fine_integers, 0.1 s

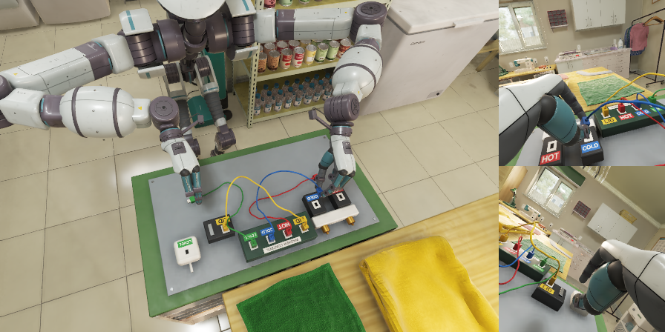R 719 -172 132, 57 -2 -82, 82 -1 57, 13, tips 21 34 153, 23 82 155, 9 54 92. L 828 199 116, 27 -44 -86, -96 -2 -29, 4, tips 22 -40 153, 24 -74 155, 9 -55 79. Base. Camera 1080 -190 840, -48 24 -85, 37 93 5
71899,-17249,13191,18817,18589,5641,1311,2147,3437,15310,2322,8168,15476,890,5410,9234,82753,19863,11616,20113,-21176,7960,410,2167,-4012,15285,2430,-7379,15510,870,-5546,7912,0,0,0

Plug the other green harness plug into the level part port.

69842,-17343,11456,18689,18072,2934,1294,2131,3418,15310,2313,8165,15472,887,5395,9275,84683,19781,9999,18747,-19716,7517,0,2276,-5080,14997,2587,-6284,15178,866,-5543,7941,7,-3,0
